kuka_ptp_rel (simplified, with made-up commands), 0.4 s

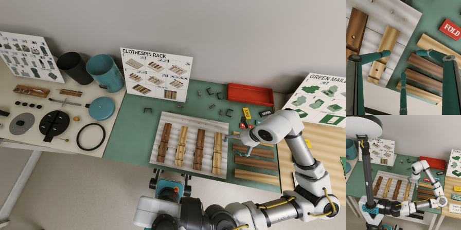R joints 105 71 -61 115 -77 115 -39, 452 -304 911, 0 2 -100, -8 -100 -2, 76, tips 0 -44 200, 39 22 199, -39 22 199. Torso joints 151. Base. Camera 280 1 1634, 35 7 -93, 18 -98 -1

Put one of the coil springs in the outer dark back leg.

PTP_REL {A1 5.65, A2 -6.29, A3 -8.90, A4 -6.89, A5 -0.23, A6 -3.70, A7 27.47}
GRIP(66.4)
SET_thumb({thumb_x 0.0, thumb_y 1.6, thumb_z 0.0})
SET_index({index_x -1.1, index_y -0.2, index_z 0.0})
SET_middle({middle_x 0.7, middle_y 0.0, middle_z 0.0})
